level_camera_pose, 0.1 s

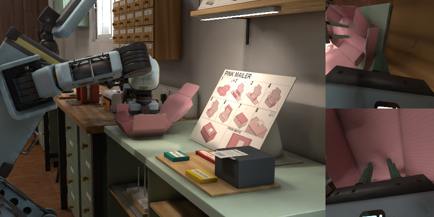R -80 346 1680, -4 99 17, 97 0 26, 41. L -149 309 1936, 16 79 -60, -20 62 76, 0. Base. Camera 362, 0 15 99, 100 0 0
R480586670496599517597500526041 L463577734516579440480562576000 B500500500

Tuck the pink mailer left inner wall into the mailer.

R480586670496599516597499526047 L463578734516579440479562576000
